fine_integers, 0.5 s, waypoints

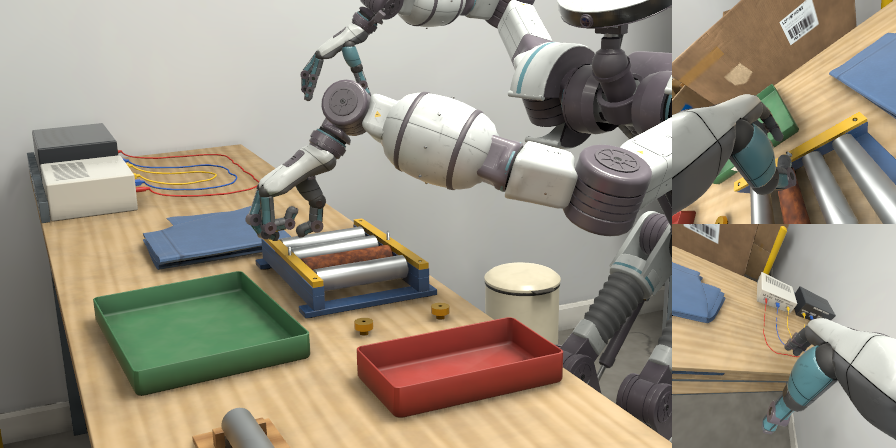R 361 -651 236, 0 0 -100, 71 -70 0, 119, tips 21 -14 152, 30 130 154, 6 130 155. L 895 -141 93, 1 1 -100, -95 31 0, 16, tips 24 -33 134, 26 -83 135, 8 -54 93. Base. Camera 1785 1115 575, -60 -75 -29, -77 63 -4
36130,-65098,23583,-28955,-12074,6,11900,2129,-1358,15191,2992,12958,15360,575,13026,15451,89493,-14081,9272,-18339,25332,99,1569,2427,-3274,13351,2554,-8333,13506,843,-5433,9287,0,0,0

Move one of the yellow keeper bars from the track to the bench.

36142,-65088,23581,-28955,-12075,9,11900,2125,-1353,15192,2996,12954,15362,572,13023,15453,89552,-14059,5971,-18342,25334,97,1019,2426,-3774,13351,2654,-7835,13506,843,-5445,9284,-9,2,1
